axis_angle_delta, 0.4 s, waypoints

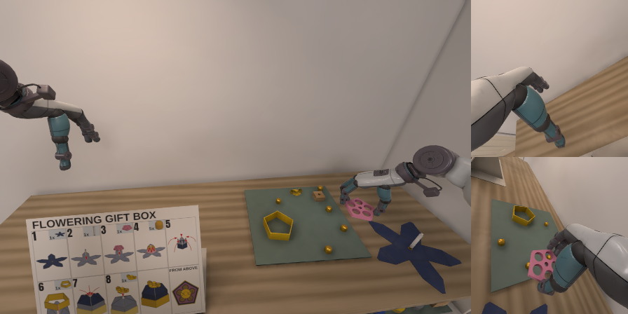R 637 -508 952, 1 -1 -100, 67 74 0, 79, tips 21 6 153, 34 111 155, 9 101 154. L 714 370 1197, 0 0 -100, -100 0 0, 119, tips 22 14 152, 30 -130 154, 6 -130 154. Base. Head -6 33. Camera 195 -10 1480, 83 -9 -55, -11 -99 0

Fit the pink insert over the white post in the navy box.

right position: -8.7 -14.1 -0.4; rotation: 0.01 0.01 1.00 13.6; gripper: 6.4; thumb: 0.1 1.6 0.0; index: -0.1 -0.8 0.0; middle: 0.0 -0.8 -0.1
left position: 0.0 0.0 0.0; rotation: 0.88 0.46 0.13 0.1
base: 0.0 0.0 0.0
